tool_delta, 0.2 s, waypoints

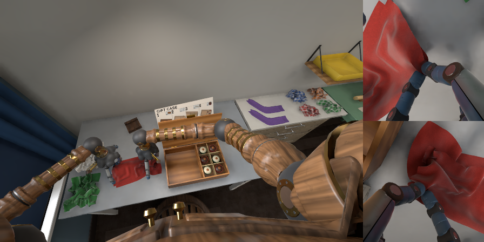R -202 922 333, 0 100 0, -100 0 -1, 0, tips 0 -10 180, 129 0 171, 0 9 180, -129 0 171. L -427 921 291, 0 100 0, -98 0 -18, 0, tips 0 9 180, 115 0 177, 0 -10 180, -116 0 177. Base. Camera 1010, 0 83 56, 100 0 0

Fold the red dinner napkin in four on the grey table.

R511503480500500500500t500514492i501500500m500479487r499500500 L511503480500501500500t500486492i500500500m500521488 B500500500
